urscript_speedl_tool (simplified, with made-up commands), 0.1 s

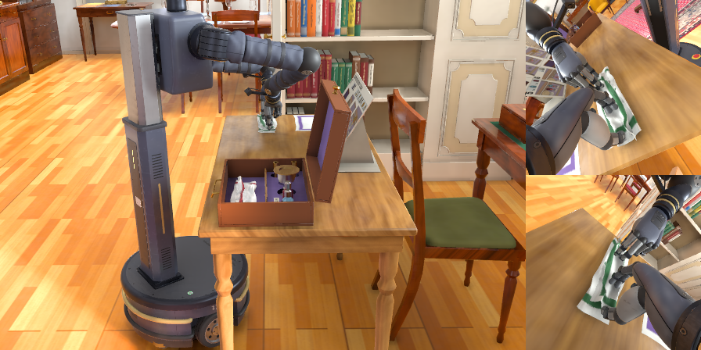R 16 720 2278, -1 100 0, 1 0 100, 45, tips 15 17 124, 24 77 125, 7 77 125, -10 40 66, -21 39 59. L -1 720 2429, 0 100 0, 0 0 100, 44, tips 15 -17 124, 24 -76 126, 6 -76 125, -10 -40 66, -21 -39 60. Base. Camera 742, -1 39 92, 100 2 0

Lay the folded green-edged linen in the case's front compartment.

right: speedl(in_tool([0.003, 0.000, 0.007, 0.00, 0.00, 0.00]), a=5)
right: rq_move(136)
right: set_thumb([0.000, 0.000, 0.000])
right: set_index([0.000, 0.000, 0.000])
right: set_middle([0.000, 0.000, 0.000])
right: set_ring([0.000, 0.000, 0.000])
right: set_little([0.000, 0.000, 0.000])
left: speedl(in_tool([0.004, 0.002, 0.006, 0.00, 0.00, 0.00]), a=5)
left: rq_move(137)
left: set_thumb([0.000, 0.000, 0.000])
left: set_index([0.000, 0.000, 0.000])
left: set_middle([0.000, 0.000, 0.000])
left: set_ring([0.000, 0.000, 0.000])
left: set_little([0.000, 0.000, 0.000])
set_base([0.000, 0.000, 0.00])
